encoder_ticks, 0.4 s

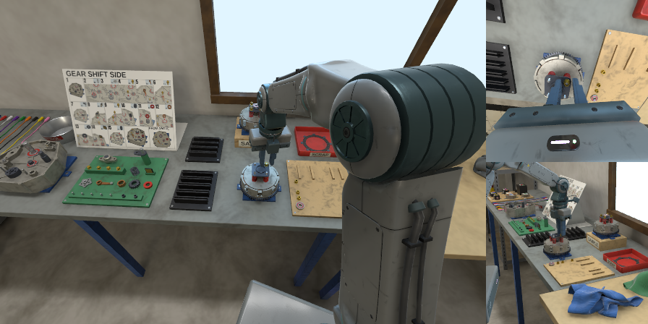R joints -35 22 -2 100 1 58 2, 474 276 117, 0 1 -100, 51 -86 0, 21. Torso joints 424. Base. Head 21 46. Camera -2 178 616, 65 24 -72, 35 -94 0
1646,2301,2022,3181,2062,2706,2071,21,424,0,0,2048,2282,2575

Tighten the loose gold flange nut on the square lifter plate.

1747,2303,2153,3181,2001,2709,1490,21,424,0,0,2048,2280,2575
